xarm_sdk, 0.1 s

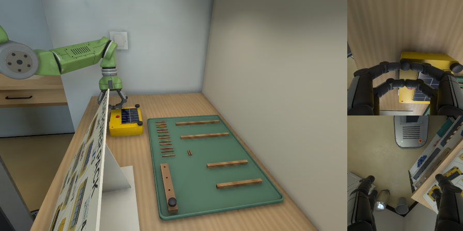R 377 -91 1058, 0 0 -100, 0 100 0, 126, tips 18 -74 147, 18 74 147, -18 74 147, -18 -74 147. L 65 543 846, 14 -8 -99, 52 85 0, 15, tips 18 16 130, 18 -16 130, -18 -7 126, -18 7 126. Base. Camera 744 175 1237, -58 65 -49, 73 68 5
right.set_servo_cartesian([376.9, -91.1, 1057.9, -180.0, 0.0, 180.0])
right.set_gripper_position(850)
right.move_thumb(18.4, -73.9, 146.7)
right.move_index(18.4, 73.7, 146.7)
right.move_middle(-18.4, 73.7, 146.7)
right.move_ring(-18.4, -73.7, 146.7)
left.set_servo_cartesian([65.3, 543.5, 845.6, 179.8, 9.5, 148.5])
left.set_gripper_position(102)
left.move_thumb(18.2, 15.6, 130.0)
left.move_index(18.4, -15.6, 130.0)
left.move_middle(-18.4, -6.9, 126.4)
left.move_ring(-18.4, 6.9, 126.3)
base.move(0.0, 0.0, 0.0)

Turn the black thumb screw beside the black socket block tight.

right.set_servo_cartesian([377.2, -90.9, 1057.8, -179.9, -0.1, 180.0])
right.move_ring(-18.4, -73.6, 146.7)
left.set_servo_cartesian([65.7, 543.6, 845.0, 179.8, 9.5, 148.4])
left.set_gripper_position(111)
left.move_thumb(18.2, 16.7, 130.0)
left.move_index(18.4, -16.6, 129.9)
left.move_middle(-18.4, -9.4, 126.4)
left.move_ring(-18.4, 8.4, 126.3)
base.move(0.0, 0.1, 0.0)
